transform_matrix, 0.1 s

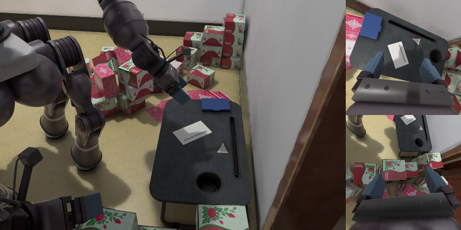R 625 -69 483, -19 72 -66, 72 56 40, 94. L 437 431 391, 50 44 -75, 74 -67 10, 85. Camera 959 -142 950, -54 54 -65, 71 70 -1
right matrix: -0.667 0.719 -0.195 0.625 0.398 0.565 0.723 -0.069 0.630 0.405 -0.663 0.483; gripper: 0.094
left matrix: 0.461 0.736 0.496 0.437 0.601 -0.670 0.435 0.431 0.653 0.098 -0.751 0.391; gripper: 0.085

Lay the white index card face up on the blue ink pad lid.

left matrix: 0.377 0.845 0.380 0.453 0.678 -0.531 0.508 0.443 0.631 0.067 -0.773 0.355
